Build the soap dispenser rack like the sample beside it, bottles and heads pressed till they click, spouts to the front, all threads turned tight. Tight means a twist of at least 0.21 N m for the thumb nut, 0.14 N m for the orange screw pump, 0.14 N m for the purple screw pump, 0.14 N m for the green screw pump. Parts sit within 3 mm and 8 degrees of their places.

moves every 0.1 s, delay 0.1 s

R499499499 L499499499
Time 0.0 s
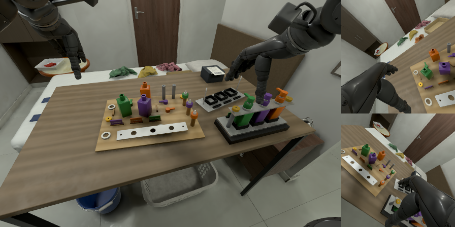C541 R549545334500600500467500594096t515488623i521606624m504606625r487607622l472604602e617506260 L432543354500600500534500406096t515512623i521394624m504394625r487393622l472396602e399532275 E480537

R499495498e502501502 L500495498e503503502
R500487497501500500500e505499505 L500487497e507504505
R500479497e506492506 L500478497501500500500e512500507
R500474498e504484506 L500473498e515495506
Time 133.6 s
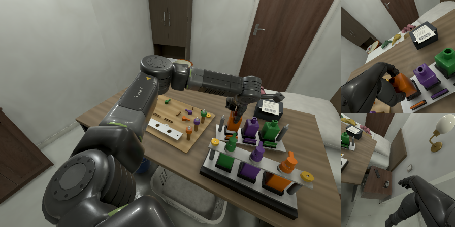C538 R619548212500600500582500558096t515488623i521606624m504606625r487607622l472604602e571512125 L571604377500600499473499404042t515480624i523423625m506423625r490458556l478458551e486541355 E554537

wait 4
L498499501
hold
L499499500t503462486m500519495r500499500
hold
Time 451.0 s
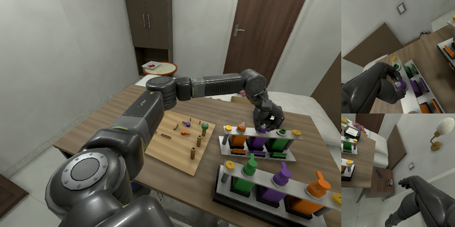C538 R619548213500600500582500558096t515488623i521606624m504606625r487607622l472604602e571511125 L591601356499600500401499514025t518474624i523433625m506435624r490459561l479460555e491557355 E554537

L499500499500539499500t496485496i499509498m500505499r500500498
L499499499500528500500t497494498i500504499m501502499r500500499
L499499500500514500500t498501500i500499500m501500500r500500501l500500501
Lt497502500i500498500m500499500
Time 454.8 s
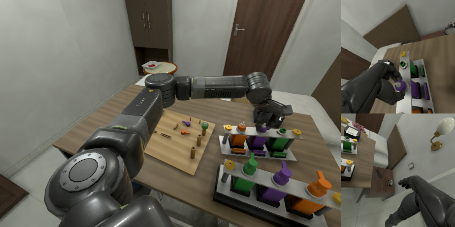C538 R619548212500600500582500558096t515488623i521606624m504606625r487607622l472604602e571511125 L590600355500600500405500468026t515475624i524435626m507434625r491460565l479461558e489554355 E554537

L499499500499528500500r499500497l501500497
L499499500499537500500
L499499500500539500500t498488498i499509498r500500497l500500498
L499499500500539500500t496486497i498510498m501505499l500500498
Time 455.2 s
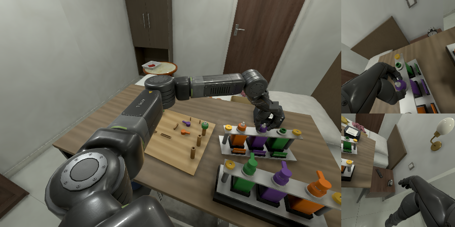C538 R619548212500600500582500558096t515488623i521606624m504606625r487607622l472604602e571511125 L590600355499600500400499499025t519475624i524434626m505435624r490460561l479461555e489556355 E554537

L498499499500538499500t496488497i499509498m501504499
L498499500500526499500t497496499i500503499m500501500r499500500l501500500
L499500501500512499500t498501500i500499500m499500500r499500502l500500501
Lt498502500i500497500m499499499
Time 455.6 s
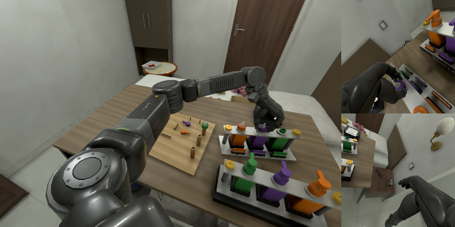C538 R619548212500600500582500558096t515488623i521606624m504606625r487607622l472604602e571511126 L590600355500600499411500545024t521474624i524435626m506435625r490460559l479461553e495560353 E554537

Lt498502500i500497500r500500501
Lt499502500i500497500m500498500
L499499500t499504500i500496500m500496500
Lt500502500
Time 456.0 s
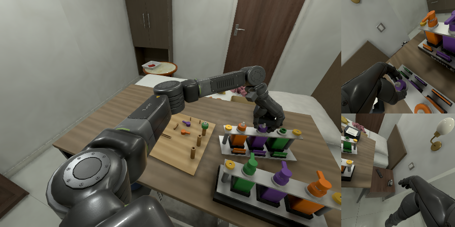C538 R619548212500600500582500558096t515488623i521606624m504606625r487607622l472604602e571511125 L590600355500600499412501548029t519477624i524432626m505433624r490460560l479461554e496560353 E554537

Lt498501500i500496500m501497501r500500502l501500502
Lt497500500m501497501l500500503
Lr500500502l500500503
Lt498500500i499500499r500500502l500500503
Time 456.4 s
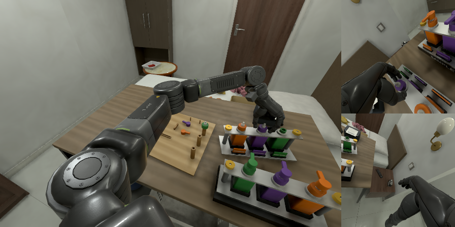C538 R619548212500600500582500558096t515488623i521606624m504606625r487607622l472604602e571511125 L590600355500600499412500548036t517479624i524427626m506429625r490460562l479461556e496560353 E554537

Lr500500502
Lr500500502
Lr500500502l501500501
hold
L499499500501492500500l500500501
L499499500501475501500e483492506
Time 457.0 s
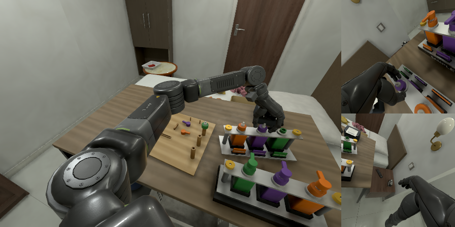C538 R619548212500600500582500558096t515488623i521606624m504606625r487607622l472604602e571511125 L590600355500600499412500548037t516479624i523427625m506428625r490460566l479461559e496560353 E554537

L499499500500461501500
L498499500500456500500
L499499500500462499500
L500498500500478499500
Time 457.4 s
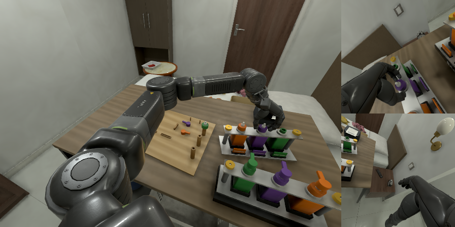C538 R619548212500600500582500558096t515488623i521606624m504606625r487607622l472604602e571511125 L590601356499600500400499504037t516479624i523427625m506428625r490460566l478461560e489556355 E554537

hold
hold
Lt499495500i500503500m501504500
Li500504500m501505500
